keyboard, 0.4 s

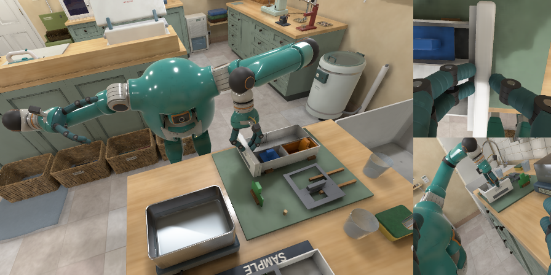R -417 360 495, 100 7 0, -3 41 -91, 126, tips 0 -75 146, 12 74 147, -12 74 147. L 91 501 461, 9 99 -15, -96 4 -28, 13, tips 0 16 145, 12 -15 146, -12 -14 146. Base. Camera 598, -7 69 72, 100 10 0

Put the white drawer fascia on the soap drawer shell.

L> f7 x13
